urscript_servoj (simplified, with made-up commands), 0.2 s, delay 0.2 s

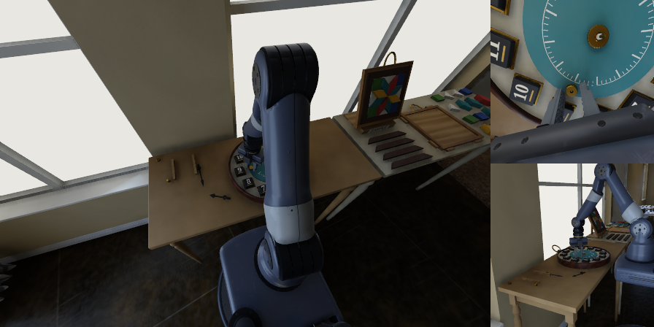R joints 6 42 102 1 36 -137, 452 -40 53, 0 1 -100, -76 -64 -1, 27. Torso joints 516. Base. Camera 10 131 734, 56 -18 -81, -30 -95 0
servoj([0.1082, 0.7250, 1.7832, 0.0145, 0.6339, -2.3915])
rq_move(192)
set_torso([0.516])
set_base([0.000, 0.000, 0.0000])

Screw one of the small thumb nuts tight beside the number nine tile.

servoj([0.1093, 0.7281, 1.7785, 0.0121, 0.6401, -2.9164])
rq_move(254)
set_base([0.000, 0.000, -0.0004])
